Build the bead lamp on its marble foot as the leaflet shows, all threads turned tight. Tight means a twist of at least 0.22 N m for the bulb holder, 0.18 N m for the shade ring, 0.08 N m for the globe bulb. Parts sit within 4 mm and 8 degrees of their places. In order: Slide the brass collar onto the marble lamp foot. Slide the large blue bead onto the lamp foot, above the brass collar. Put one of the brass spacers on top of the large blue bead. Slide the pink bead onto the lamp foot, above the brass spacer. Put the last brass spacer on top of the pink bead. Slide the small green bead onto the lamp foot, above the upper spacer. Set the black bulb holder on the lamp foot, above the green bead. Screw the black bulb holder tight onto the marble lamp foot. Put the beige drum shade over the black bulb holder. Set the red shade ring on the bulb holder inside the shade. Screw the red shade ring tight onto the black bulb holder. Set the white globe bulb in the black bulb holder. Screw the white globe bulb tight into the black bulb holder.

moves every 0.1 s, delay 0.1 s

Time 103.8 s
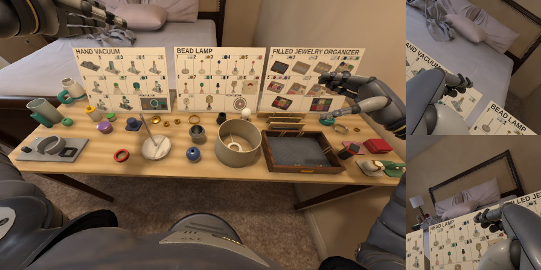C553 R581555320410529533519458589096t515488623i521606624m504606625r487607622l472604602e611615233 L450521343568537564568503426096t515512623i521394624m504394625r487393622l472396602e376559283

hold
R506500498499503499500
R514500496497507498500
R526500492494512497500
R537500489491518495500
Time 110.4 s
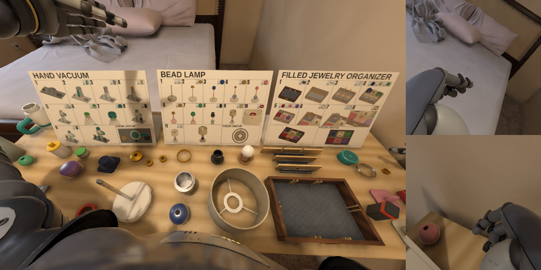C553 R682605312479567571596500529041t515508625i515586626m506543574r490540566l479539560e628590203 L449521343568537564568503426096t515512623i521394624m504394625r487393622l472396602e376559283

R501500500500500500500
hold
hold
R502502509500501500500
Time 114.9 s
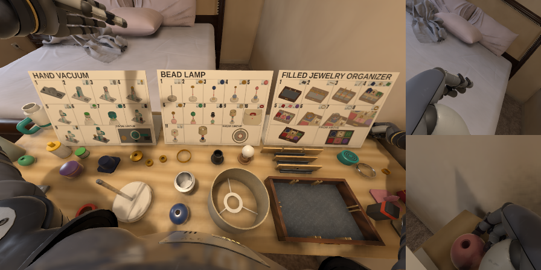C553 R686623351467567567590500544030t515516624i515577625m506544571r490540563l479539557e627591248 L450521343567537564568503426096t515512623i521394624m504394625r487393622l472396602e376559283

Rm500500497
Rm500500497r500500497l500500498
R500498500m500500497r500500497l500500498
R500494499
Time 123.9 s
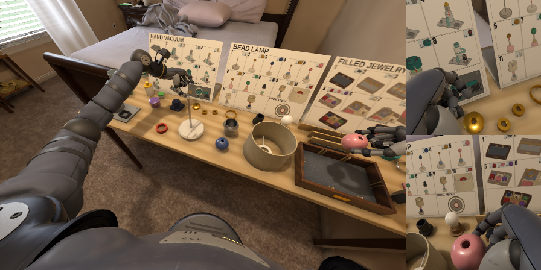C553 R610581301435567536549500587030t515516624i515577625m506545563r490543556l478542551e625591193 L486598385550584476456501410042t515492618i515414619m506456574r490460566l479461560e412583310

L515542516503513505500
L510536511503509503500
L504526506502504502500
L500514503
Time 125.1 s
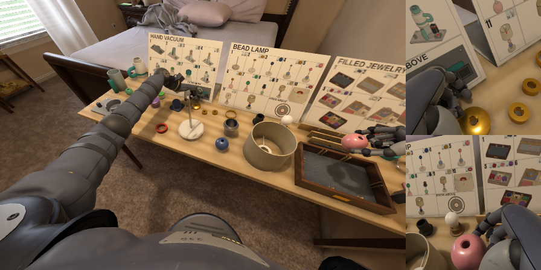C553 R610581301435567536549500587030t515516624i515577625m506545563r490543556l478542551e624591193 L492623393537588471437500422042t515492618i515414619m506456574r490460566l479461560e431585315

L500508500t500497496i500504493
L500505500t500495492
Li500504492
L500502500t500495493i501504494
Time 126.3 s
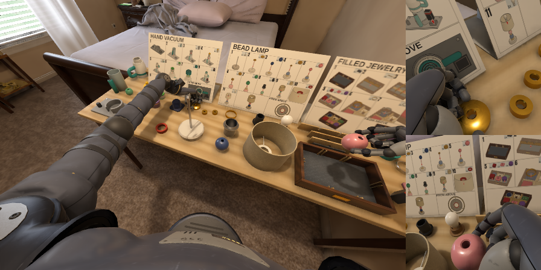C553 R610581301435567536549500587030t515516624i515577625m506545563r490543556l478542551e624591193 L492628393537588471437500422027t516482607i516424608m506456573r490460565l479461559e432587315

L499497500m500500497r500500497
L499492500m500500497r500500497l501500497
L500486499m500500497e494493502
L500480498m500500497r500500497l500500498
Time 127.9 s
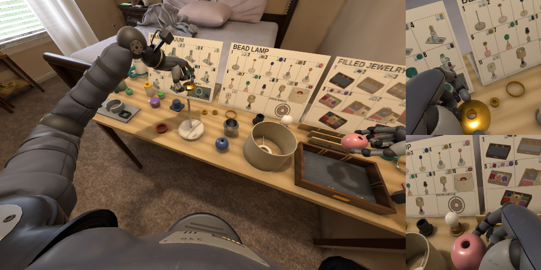C553 R610581301435567536549500587030t515516624i515577625m506545563r490543556l478542551e624591193 L488576361543589483462501408027t516482607i517424608m506455564r490458558l478459552e402575307

L499491468499489500500
L500503482499494500500
L501506493499497500500
hold
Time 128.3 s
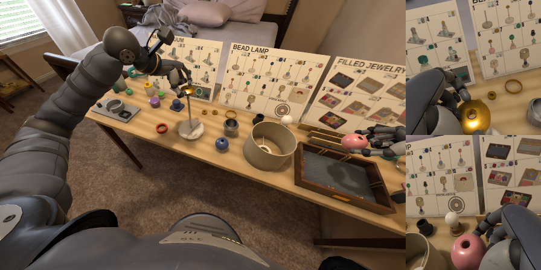C553 R610581301435567536549500587030t515516624i515577625m506545563r490543556l478542551e624591193 L488573349545588490476501403027t516482607i517424608m506455564r490458558l478459552e396573303

hold
hold
L499503499
L499506499
L499507499
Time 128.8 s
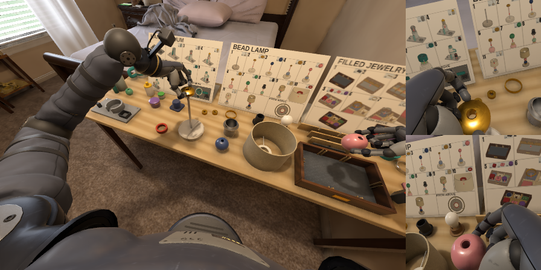C553 R610581301435567536549500587030t515516624i515577625m506545563r490543556l478542551e624591193 L488574349545588489476500403027t516482607i517424608m506455564r490458558l478459552e396573303

L500507499
L500507499
L500508500
Rt502513499 L499513500
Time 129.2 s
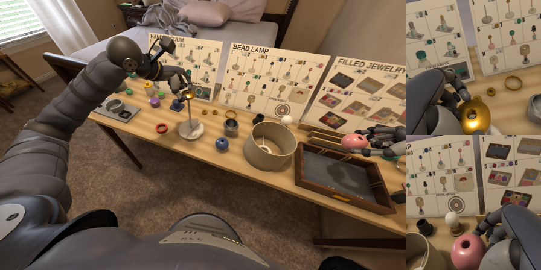C553 R610581301435567536549500587030t515516624i515577625m506545563r490543556l478542551e624591193 L488577349545588489476501403027t516482607i517424608m506455564r490458558l478459552e395575302

L499520500
L500528500
L500534500
L500536500
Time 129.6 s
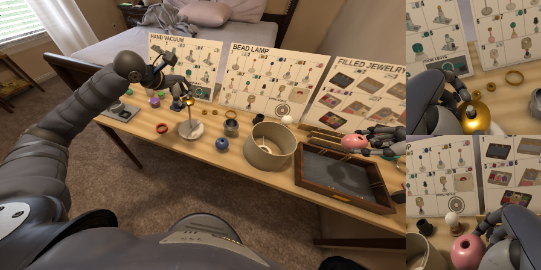C553 R610581301435567536549500587030t515516625i515577625m506545563r490543556l478542551e624591193 L488586349545588489476500403027t516482607i517424608m506455564r490458558l478459552e394578299

L500537500
L499537499e494511488
L499537500e495510489
L500537500
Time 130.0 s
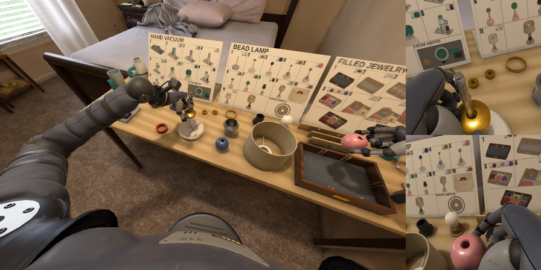C553 R610581301435567536549500587030t515516625i515577625m506545563r490543556l478542551e624591193 L488602349545588489476500403027t516482607i517424608m506455564r490458558l478459552e392584294

L500535500
L500529500
L500521499
L500513499
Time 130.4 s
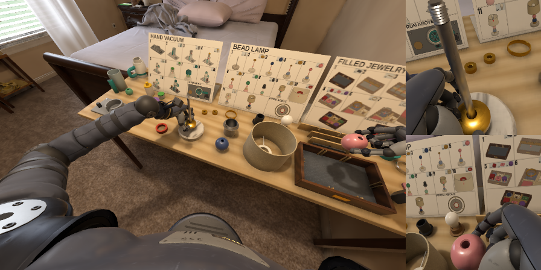C553 R610581301435567536549500587030t515516625i515577625m506545563r490543556l478542551e624591193 L488617349545588489476500403027t516482607i517424608m506455564r490458558l478459552e391589290

L500508500t500497500i501504499
Lt500499500i500501500
L499500500t500501500i500499500
L499497500t499502500i499497500
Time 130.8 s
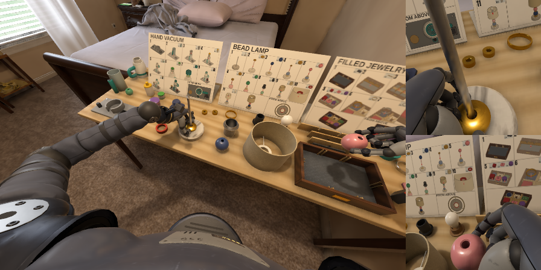C553 R610581301435567536549500587030t515516625i515577625m506545563r490543556l478542551e624591193 L488621349545588489476500403027t516482607i517425608m506455564r490458558l478459552e391591289

L500496500t499504502i499496501
Lt499506505i499494505m500501504r500501502l500501502
L500499500m500501507r500501504l500500503
Lm500501507l500501503
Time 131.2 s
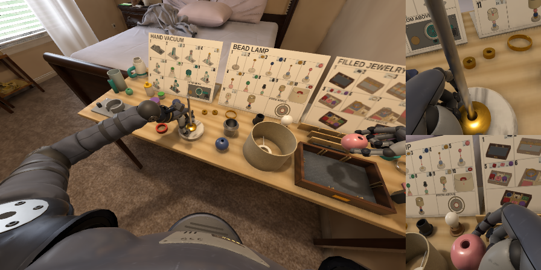C553 R610581301435567536549500587030t515516625i515577625m506545563r490543556l478542551e624591193 L488620349545588489476500403033t515486609i516420610m506456565r490459558l478459553e391591289

Lm500500505
L499499500m500500503r500500502l500500502
L496496501m500500502r500500502l500500503
L491492502r500500502l500500502
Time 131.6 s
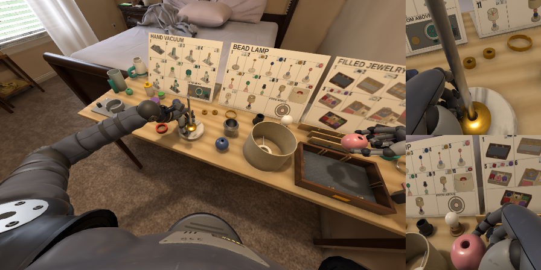C553 R610581301435567536549500587030t515516625i515577625m506545563r490543556l478542551e624591193 L488620349545588489476500403037t515489612i515417613m506456573r490459562l478460556e391591289

L485488503r500500502
L481485504r500500502l501500501
L482486505r500500502
L486490504
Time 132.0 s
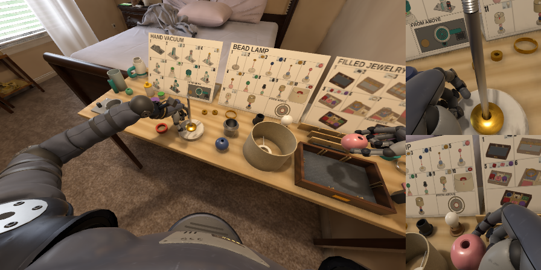C553 R610581301435567536549500587030t515516625i515577625m506545563r490543556l478542551e624591193 L482615350545588489476501403037t515489612i515417613m506457574r490460565l478460558e387587287

L492495502l500501501
Rt501514498
hold
hold
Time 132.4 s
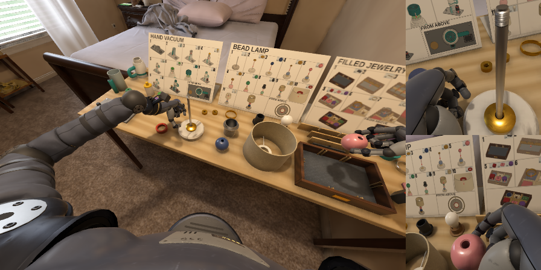C553 R610581301435567536549500587030t515516625i515577625m506545563r490543556l478542551e624591193 L478612351545588489476500403037t515489612i515417613m506457574r490460566l478461560e385584286

Lt500500501i499499502
Lt501504506i499494507
Lt503512511i499486511
Lt499519510i500481508
Lt497517505i501485503
Lt499511500
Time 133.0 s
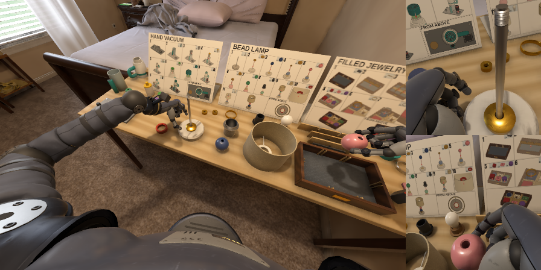C553 R610581301435567536549500587030t515516625i515577625m506545563r490543556l478542551e624591193 L478612351545588489476500403057t517501623i514401624m506457574r490460566l478461560e385584286

Lt500504499
hold
hold
L503493496500497497500t500492501i500508501
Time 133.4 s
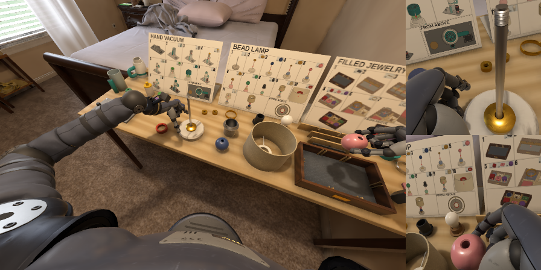C553 R610581301435567536549500587030t515516625i515577625m506545563r490543556l478542551e624591193 L478612351545588489476500403071t515512623i515395624m506457574r490460566l478461560e385584286

L504483492500493493500t500489501i500512501
L499469492501489491500t500493501i500510501
L493456493502488489500t500495500i500502499
L493449494501488489500t500498500
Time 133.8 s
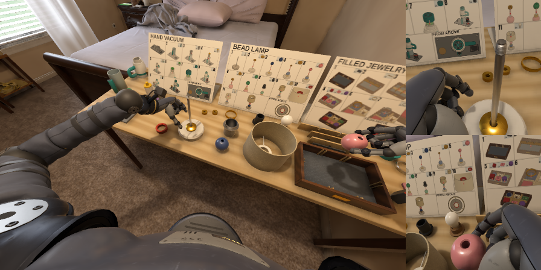C553 R610581301435567536549500587030t515516625i515577625m506545563r490543556l478542551e624591193 L479602349555583496488503401055t515502624i515408626m506457574r490460566l478461560e383583284

L496447496500489490500t500495500i500502500m500500499r500500499l500500499e494484501
L505448496499490492500t500498500i500502500m500500501r500501500l501500500e502488512
L514450495498491493500t500496500i500503500m501500500r500500499
Rt500513498 L526455493496492494500t499500500i500499500m500500501r500500501
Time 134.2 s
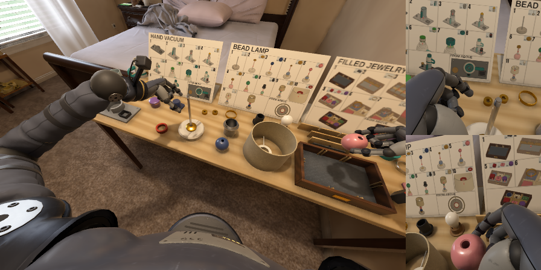C553 R610581301435567536549500587030t515516625i515577625m506545563r490543556l478542551e625591193 L480579347566575506505504400051t515498624i515409626m506457574r490460566l479461559e381577285

L535462490495493496500t499500500i500499500
L542470486495494497500t500501500
L546478482496494497500
L546489477499494496500
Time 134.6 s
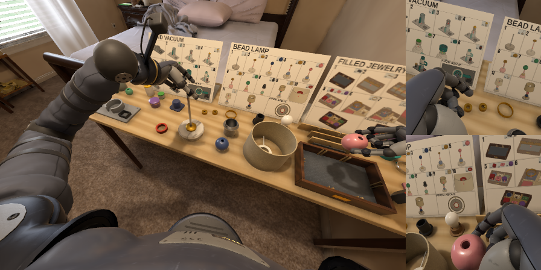C553 R610581301435567536549500587030t514516625i515577625m506545563r490543556l478542551e624591193 L495563342570571509516496401051t515498624i515408626m506457574r490460566l479461560e397575302

L544500473501494496500
L538518473502495497500
L530534477503496497500e528519504
L521545482503497498500e513527495
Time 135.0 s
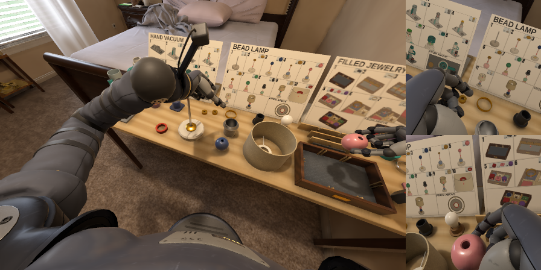C553 R610581301435567536549500587030t514516625i515577625m506545563r490543556l478542551e624591193 L513567332573567516524497403051t515498624i515408626m506457575r490460566l479461560e417576314

L513550487502498498500e504531488
L508553491502498499500e496532484
L506554494e491530482
L504553497e489527479
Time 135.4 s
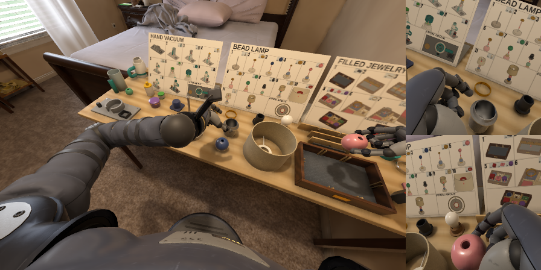C553 R610581301435567536549500587030t514516624i515577625m506545563r490543556l478542551e624591193 L519589327573565521528500404051t515498624i515408626m506457575r490460566l479461560e420589310

L502550498500500499500e488524479
L500538499e490517483
L499525499e494510489
L500512500
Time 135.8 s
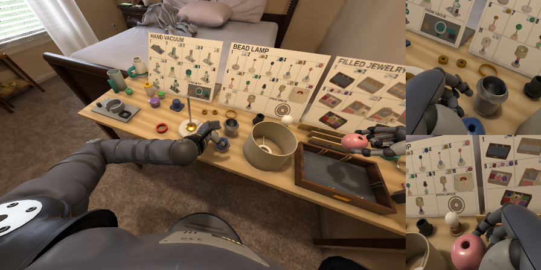C553 R610581301435567536549500587030t514516624i515577625m506545563r490543556l478542551e625591193 L520608326574564521528500404051t515498624i515408626m506457575r490460566l479461560e415599302

Rt503514498 L500503500
hold
hold
L499505500
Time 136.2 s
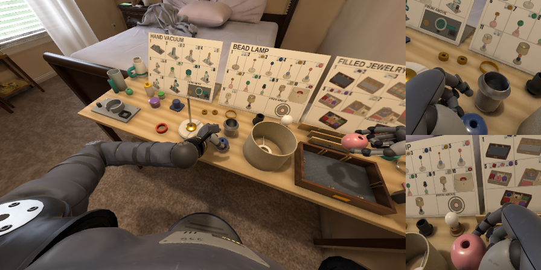C553 R610581301435567536549500587030t516516625i515577625m506545563r490543556l478542551e624591193 L520609326574564521528500404051t515498624i515408626m506457575r490460566l479461560e415600300

Rt501513498 L499511500
L500516500
L500518500
L500517499e497504495
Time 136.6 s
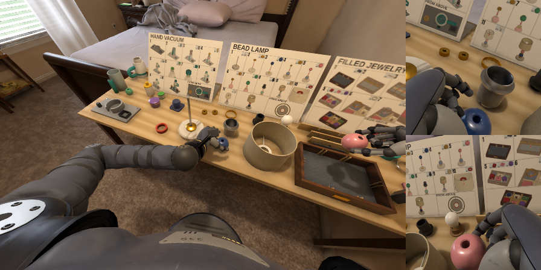C553 R610581301435567536549500587030t516516624i515577625m506545563r490543556l478542551e624591193 L520615326574564521528500404051t515498624i515408626m506457575r490460566l479461560e414602299

L499514500
L500510500
L500507500
L500504500
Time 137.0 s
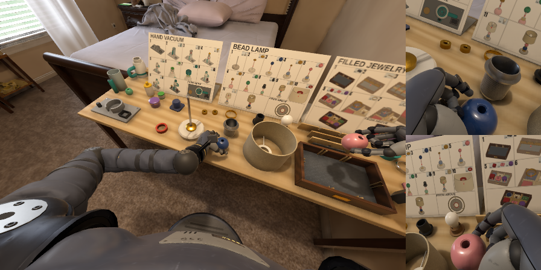C553 R610581301435567536549500587030t516516624i515577625m506545563r490543556l478542551e625591193 L520620326574564521528500404051t515498624i515408626m506457575r490460566l479461560e413604296

L500501500
hold
Rt500513498 Lt500496500i500503500
Lt500495500
Li500503500
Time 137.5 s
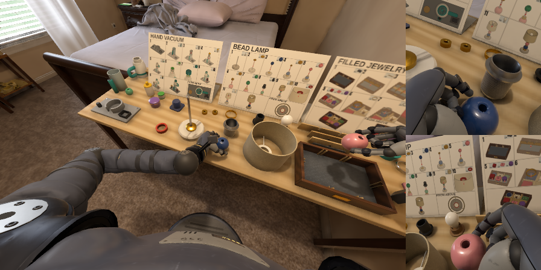C553 R610581301435567536549500587030t515516624i515577625m506545563r490543556l478542551e625591193 L520621326574564521528500404050t515497624i515409626m506457574r490460566l479461560e413604296

Lt500496500i500503500
Lt500496500i500503500
Lt500496500i500504500
Lt500496500i500504500
Lt500496500i500504500
Li500504500
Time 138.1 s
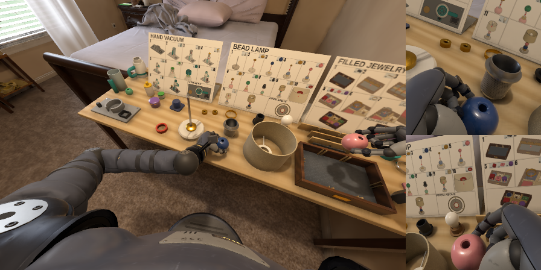C553 R610581301435567536549500587030t515516624i515577625m506545563r490543556l478542551e625591193 L520621326574564521528500404038t515489624i515416626m506457574r490460566l479461560e413604296

Lt500501500i500499500
Lt500496500i500504500m500500499r500500499
Lt501490499i501510499m500500497r500500497l500500498
Lt501486499i501514499l500500497
Lm500500497r500500497
Lt501485498i501515498m500500497r500500497l501500497
Lm500500497r500500497
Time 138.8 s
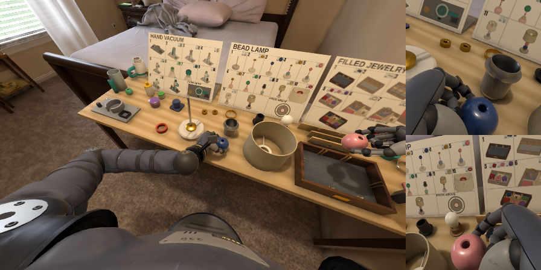C553 R610581301435567536549500587030t515516624i515577625m506545563r490543556l478542551e625591193 L520621326574564521528500404035t515487624i515418626m506456571r490460563l479461557e413604296

Lt501485498i501515498m500500497r500500497l501499498
L500499500m500500497r500500497l500500498
L500494500
L500486500m500500497r500499497l500500498
L499476500
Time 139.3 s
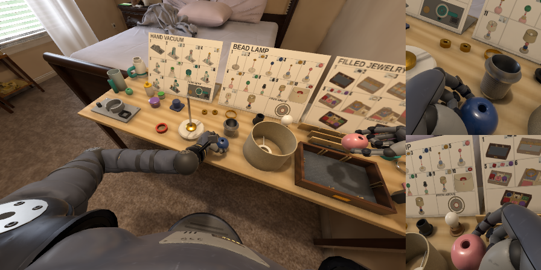C553 R610581301435567536549500587030t515516624i515577625m506545563r490543556l478542551e625591193 L520620326574564521528500404035t515487624i515419625m506456566r491460559l479461554e413604296

L499469500e505487513
L497459502m500499498r499499499l500499499e505481518
L495452504e505478519
L492450507500501500500e501475517
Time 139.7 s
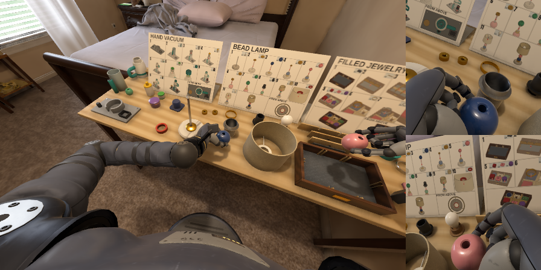C553 R610581301435567536549500587030t515516624i515577625m506545563r490543556l478542551e624591193 L520607326574564521528500404035t515487624i515419625m506456564r490459557l479460552e414599301

L490451509500502500500r500498499l500499499e496472515
L484453513500503500500e487470510
L479456516500504500500e478470504
L473460519500505500500e469471496
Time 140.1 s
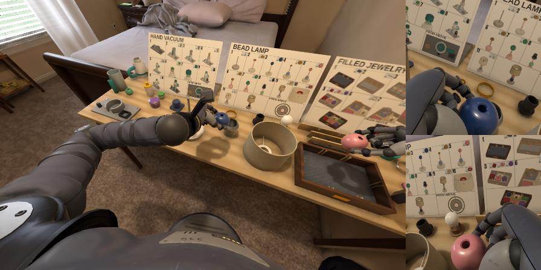C553 R610581301435567536549500587030t515516624i515577625m506545563r490543556l478542551e624591193 L515586330574564519525500403035t515487624i515419625m506455563r490457556l478459551e412587308

L468465520501506500500e462473487
L462470519500508500500e456475477
L459475519500509500500e455478471
L461480523500509500500e461482471
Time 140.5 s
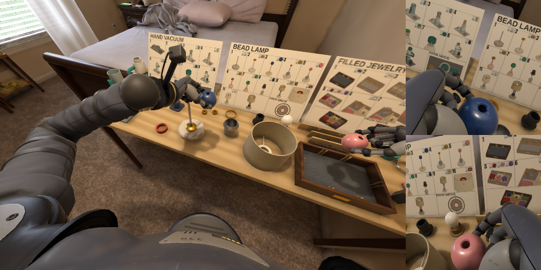C553 R610581301435567536549500587030t515516624i515577625m506545563r490543556l478542551e624591193 L502571338575565512516500401035t515487624i515419625m506455563r490457556l478458551e397575302

L466486526500509499500
L476495521500507499500
L486504513500504500500
L494505506
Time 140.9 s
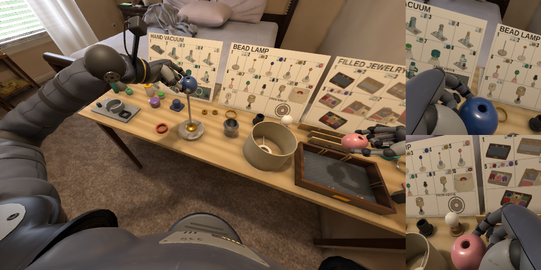C553 R610581301435567536549500587030t515516624i515577625m506545563r490543556l478542551e625591193 L487565348577564502503500400035t515487624i515419625m506455563r490457556l478458551e384570292

hold
hold
hold
hold
L501503499
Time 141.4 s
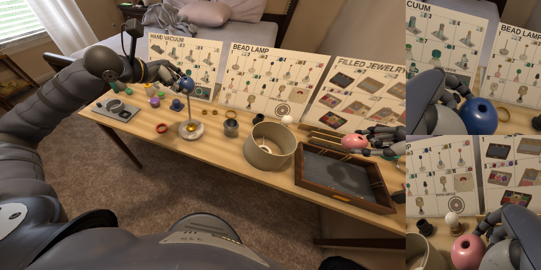C553 R610581301435567536549500587030t515516624i515577625m506545563r490543556l478542551e624591193 L486566349577564501502500400035t515487624i515419625m506455563r490457556l478458551e383570291

L501507498
L500508498
L500507499
L500507500
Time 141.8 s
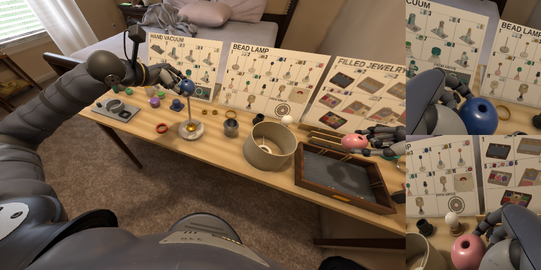C553 R610581301435567536549500587030t515516624i515577625m506545563r490543556l478542551e624591193 L486568349577564501502500400035t515487624i515419625m506455563r490457556l478458551e383571290

L500509500
L500516500
Rt502513498 L499524500
L499533499
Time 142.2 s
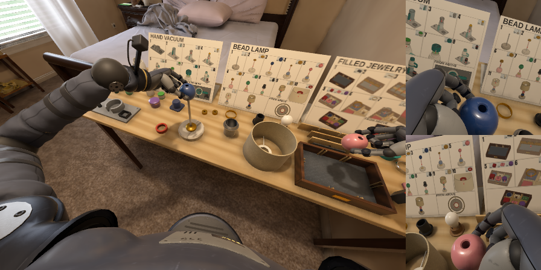C553 R610581301435567536549500587030t515516624i515577625m506545563r490543556l478542551e624591193 L486573349577564502502500400035t515487624i515419625m506455563r490457556l478458551e382572289

L499537499
L500539500
L500539500
L500539499
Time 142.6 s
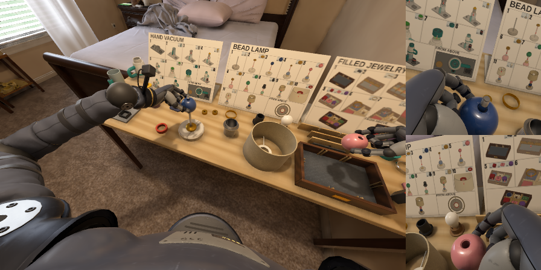C553 R610581301435567536549500587030t515516624i515577625m506545563r490543556l478542551e625591193 L486589349576564501502500400035t515487624i515419625m506455563r490457556l478458551e381577284

L500538500e498510492
L500532500
L499523500
L499515500
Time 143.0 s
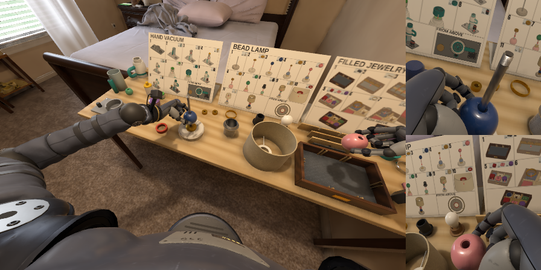C553 R610581301435567536549500587030t515516624i515577625m506545563r490543556l478542551e625591193 L486605349577564501502500400035t515487624i515419625m506455563r490457556l478458551e381582281

L500510499t500488499i501511499
Lt500496500i500504500
L500501500t500501500i500499500
Lt500502500i500498500
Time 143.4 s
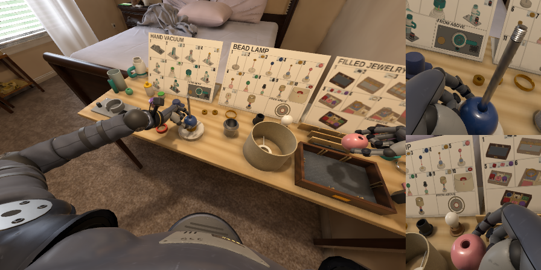C553 R610581301435567536549500587030t515516624i515577625m506545563r490543556l478542551e625591193 L486610349577564502502500400036t515487624i515418625m506455563r490457556l478458551e381584280

Lt500503500i500497500
Lt500504500i500496500
Lt500508500i500494500m500501505r500502504l500501504
Lt500506500m500502507r500501504l500501503
Lm500501508r500502507l501502505
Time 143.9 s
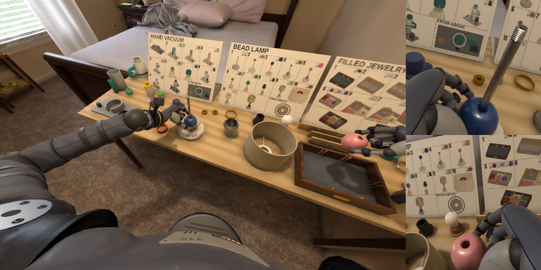C553 R610581301435567536549500587030t515516624i515577625m506545563r490543556l478542551e624591193 L486610349577564502502500400046t514495624i515412625m506456566r490458558l478459553e381584280

Lm500500506l500500503
Lm500499504r500500503l500500503
Lr500500502l500500503
Lm500500501r500500502l500500502
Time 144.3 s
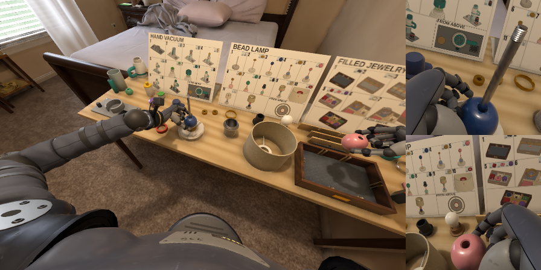C553 R610581301435567536549500587030t515516624i515577625m506545563r490543556l478542551e624591193 L486610349576564502502500400049t514497624i515410625m506456573r490459564l478460557e381584280

Lm500500501
Lr500500501l501500501
L499499500
L495496500
L490491500l500501501
L482485499
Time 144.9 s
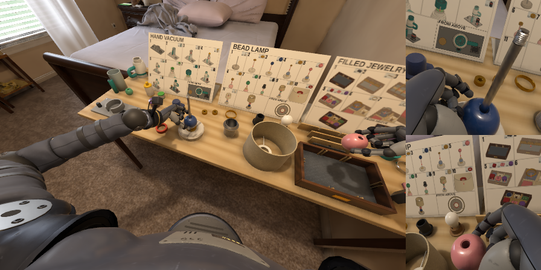C553 R610581301435567536549500587030t515516624i515577625m506545563r490543556l478542551e624591193 L485609349576564502502500400048t514497624i515410625m506456574r490459566l479460559e381584280

L475480500t500496500i500504500
L472475507t500488500i500512500
L476472517500499500500i500512500
L490473529500498501500t500490500i500505500
